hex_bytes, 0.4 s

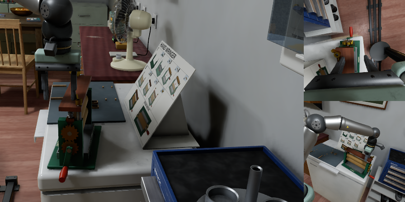R -225 349 926, 0 100 0, -99 0 -12, 59. Base. Camera 563, 2 36 93, 100 -6 0

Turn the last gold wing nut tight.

9326648077FA80960A754800800800
